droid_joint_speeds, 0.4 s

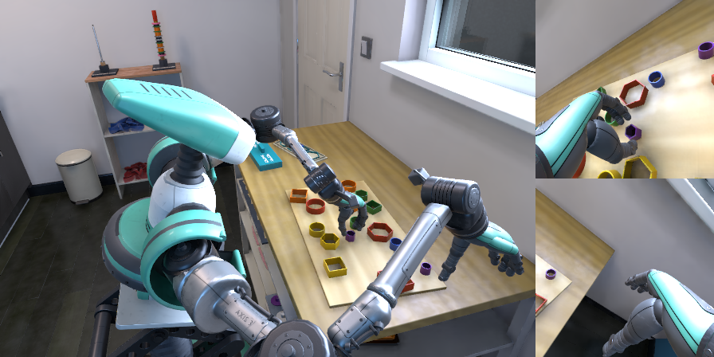R joints 122 71 -81 98 -99 79 -152, 591 -349 194, 0 0 -100, 100 -1 0, 96, tips 15 -12 123, 21 106 124, 4 106 125, -13 107 122, -28 104 102. L joints 118 22 -97 109 63 -93 105, 522 -5 51, 1 -1 -100, -95 -31 0, 34, tips 15 -23 124, 24 -71 125, 6 -72 125, -10 -40 66, -21 -39 60. Torso joints 131. Base. Camera 115 -746 696, 20 84 -50, 97 -25 -5

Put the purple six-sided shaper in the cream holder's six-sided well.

[0.00, 0.00, 0.00, 0.00, 0.00, 0.00, 0.00, 0.00, 0.000, 0.000, 0.000, 0.000, 0.000, 0.000, 0.000, 0.000, 0.000, 0.000, 0.000, 0.000, 0.000, 0.000, 0.000, -0.08, -0.01, -0.06, 0.00, -0.08, 0.04, 0.04, 0.75, 0.000, -0.013, 0.000, 0.000, 0.013, 0.000, 0.000, 0.015, 0.000, 0.000, 0.000, 0.000, 0.000, 0.000, 0.000, 0.000, 0.000, 0.000, 0.000]
